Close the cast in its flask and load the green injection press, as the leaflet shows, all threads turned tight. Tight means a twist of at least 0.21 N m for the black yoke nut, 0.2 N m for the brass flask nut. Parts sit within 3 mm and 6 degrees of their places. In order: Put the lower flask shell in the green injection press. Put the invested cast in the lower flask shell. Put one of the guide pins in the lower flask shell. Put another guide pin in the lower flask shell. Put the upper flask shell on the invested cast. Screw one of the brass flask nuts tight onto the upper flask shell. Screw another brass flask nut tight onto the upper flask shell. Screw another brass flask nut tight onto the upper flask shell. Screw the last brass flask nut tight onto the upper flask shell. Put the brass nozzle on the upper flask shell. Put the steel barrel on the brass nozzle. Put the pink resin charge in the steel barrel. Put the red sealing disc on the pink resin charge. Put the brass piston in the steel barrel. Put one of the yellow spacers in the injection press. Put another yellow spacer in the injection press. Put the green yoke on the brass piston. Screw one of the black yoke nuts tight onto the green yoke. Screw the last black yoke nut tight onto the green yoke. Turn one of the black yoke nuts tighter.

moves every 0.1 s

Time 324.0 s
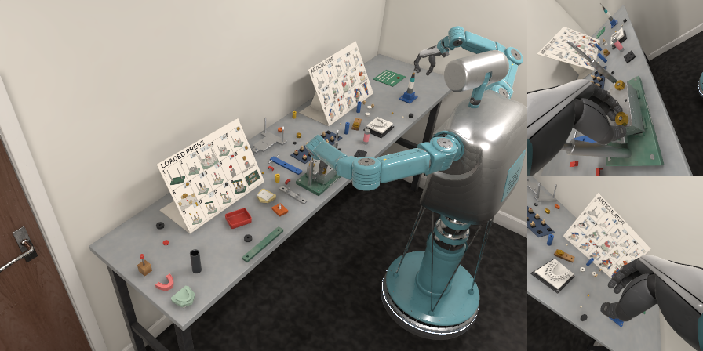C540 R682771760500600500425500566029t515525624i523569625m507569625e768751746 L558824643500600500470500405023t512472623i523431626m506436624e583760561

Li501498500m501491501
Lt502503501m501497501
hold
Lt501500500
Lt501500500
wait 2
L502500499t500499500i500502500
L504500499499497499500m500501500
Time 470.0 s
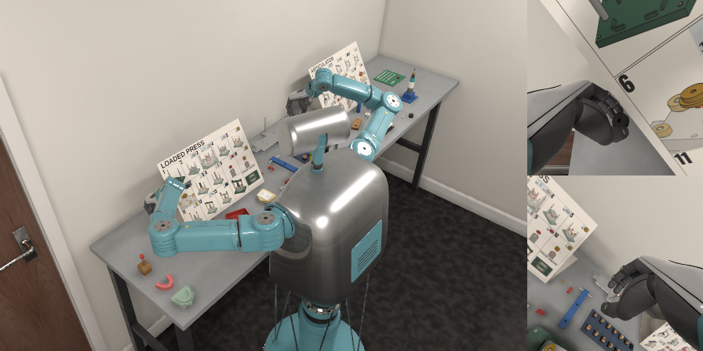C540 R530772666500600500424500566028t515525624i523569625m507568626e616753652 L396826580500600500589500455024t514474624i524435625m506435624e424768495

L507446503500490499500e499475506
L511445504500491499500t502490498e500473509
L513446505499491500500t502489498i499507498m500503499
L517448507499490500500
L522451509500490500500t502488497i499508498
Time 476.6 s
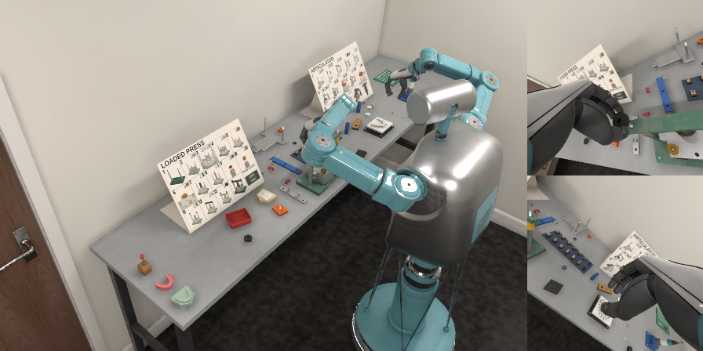C540 R638772708500600500424500565028t515525624i523569625m507568626e724753694 L546786639500600500598500481024t515474624i524435625m506435625e542739566

L500505500
L500505500
L500505500
L500505500
L500505500
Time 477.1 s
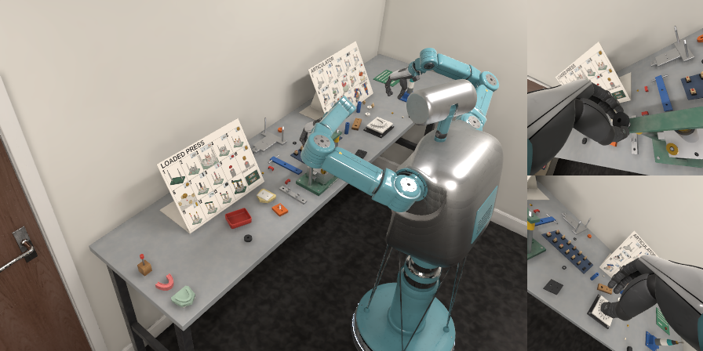C540 R638772708500600500424500565028t515525624i523569625m507568626e724753694 L546788639500600500598500481024t515474624i524435625m506435625e541740566

L500505500
L500505500
L500505500
L500505500
L500505500
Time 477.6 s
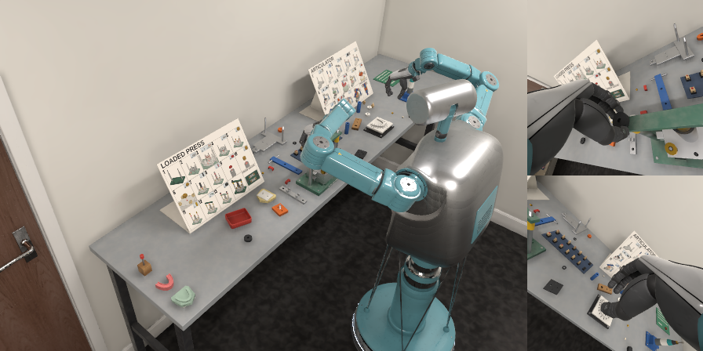C540 R638772708500600500424500565028t515525624i523569625m507568626e724753694 L546791639500600500598500481024t515474624i524435625m506435625e541742567

L500504500
hold
L500501500
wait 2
L501501499500519500500t500495499i499504499m500501499
L502501499500538500500t500501500i500501500m500501500e487503467
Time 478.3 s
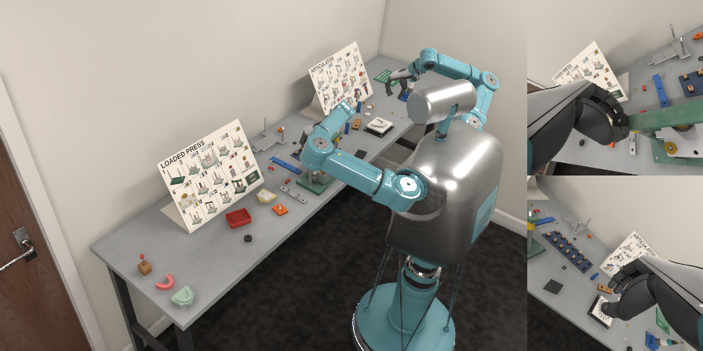C540 R638772708500600500424500565028t515525624i523569625m507568626e724753694 L546792639500600500596500471024t515474624i524434625m506435625e540743564

L502501499501546500500t500499500i500501500m500501500
L502501499500546500500t500499500i500501500m500501500
L502501499500547499500t500499500
L501501499500547499500
L501501499500547499500i499504499e495512478
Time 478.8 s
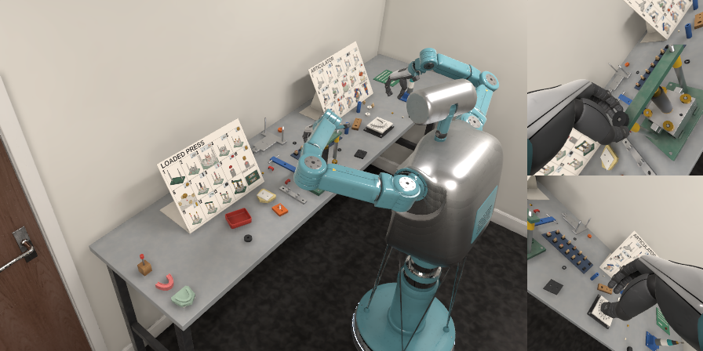C540 R638772708500600500424500565028t515525624i523569625m507568626e724753694 L546792638500600500544500410026t515474624i525432626m506434625e534749546

L501501499500547500500
L500502499500547500500i499505499
L500502499500544499500t500503500i499502499m500499499
L500502499500530499500t500504500i500500499m500498499
Lm500497500
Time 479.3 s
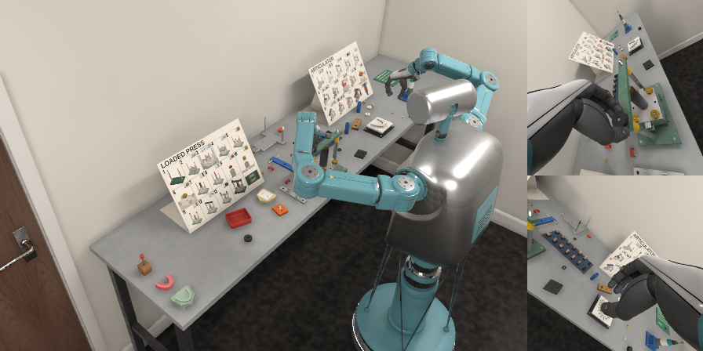C540 R638772708500600500424500566028t515525624i523569625m507568626e724753694 L546792639500600500471500404029t515476624i524431625m506432624e533755546

L501501499500485500500t500501500
L501500499500463500500
L501500499500452500500e502480494
L501500500500450500500i499501499
L501500501500448500500m500501500
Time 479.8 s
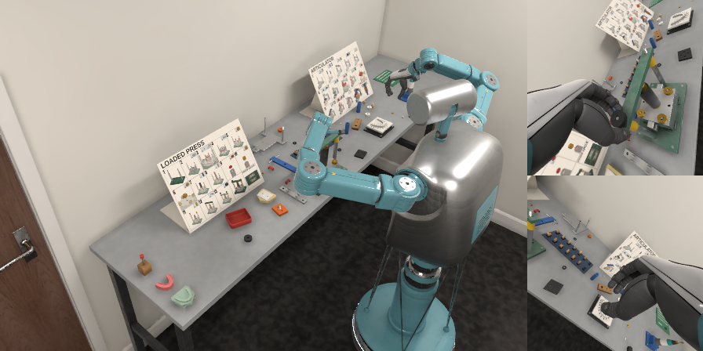C540 R638772708500600500424500565028t515525624i523569625m507568626e724753694 L546793638500600499529500404032t515477624i525431625m506430625e534749544

L500500501500446500500
L500500501501445500500i499501500e511484538
L501500501501445500500
L501500501500445500500i500500501e518489547
L501500501500445500500e525482546
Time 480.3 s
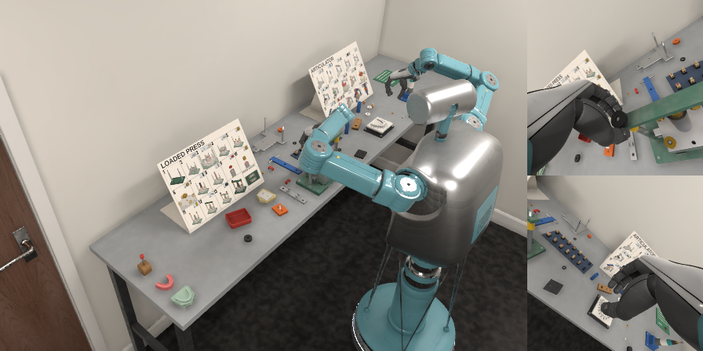C540 R638771708500600500424500566028t515525624i523569625m507568626e724753694 L546793639500600500596500471032t515477624i524431625m506431625e540742564

L501500501500445500500e533471544
L501500501500445500500e535475541
L500499501500458501500e527487531
L500500500500478501500t500491498i499504499m500504499
L500500499500506500500t501481495i499510497m500509497
